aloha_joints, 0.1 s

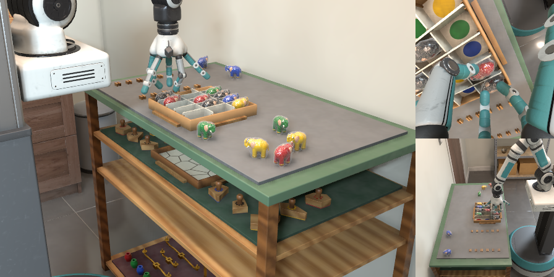R joints -13 19 133 0 28 -83, 428 86 94, 0 0 -100, -10 99 0, 42, tips 0 -29 146, 112 -37 129, 17 24 146, -17 23 147, -111 -36 131. Torso joints 679. Base. Camera -309 -1164 522, 53 76 -38, 82 -57 0
[-0.227, 0.340, 2.316, 0.001, 0.486, -1.446, 0.26, 0.000, -0.029, 0.146, 0.112, -0.037, 0.129, 0.017, 0.024, 0.146, -0.017, 0.023, 0.147, -0.111, -0.036, 0.131, 0.679, 0.000, 0.000, 0.000]

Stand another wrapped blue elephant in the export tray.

[-0.228, 0.341, 2.316, 0.000, 0.486, -1.445, 0.26, 0.000, -0.029, 0.146, 0.112, -0.036, 0.130, 0.017, 0.024, 0.146, -0.017, 0.023, 0.146, -0.113, -0.037, 0.129, 0.679, 0.000, 0.004, 0.000]
